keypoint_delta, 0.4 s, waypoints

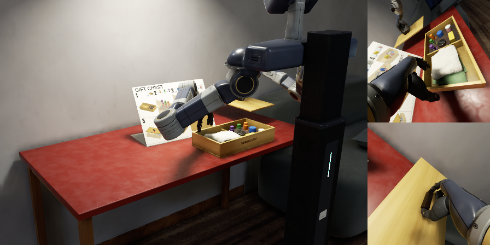R 332 567 2192, -3 100 4, -64 -6 77, 32, tips 16 20 124, 15 89 127, 6 45 63, -10 42 56, -22 41 51. L 101 575 1693, 3 100 5, -54 6 -84, 82, tips 15 2 124, 24 -95 125, 7 -95 125, -10 -40 66, -21 -39 59. Base. Camera 1452, 0 31 95, 100 0 0

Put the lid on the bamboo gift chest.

R506498494490499512508501488t501517496i501484500m500500500r500500500l500500501 L495500496497500496502499503t500501500i500500500m500500500r500500500l500500500 B500500500
